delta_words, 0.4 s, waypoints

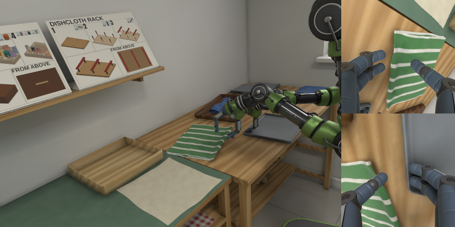R 318 602 1291, -33 90 28, 68 43 -59, 34, tips 0 -26 145, 12 25 147, -12 25 147. L 168 503 1048, -39 90 17, -82 -43 37, 40, tips 0 29 145, 12 -28 146, -12 -28 146. Base. Camera 635, -4 35 94, 99 12 0

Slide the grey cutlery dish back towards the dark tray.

R left 10 away 7 cw 1 open 1t500500500i500500500m500499500 L right 0 close 1t500500500i500500500m500500500 B500500500
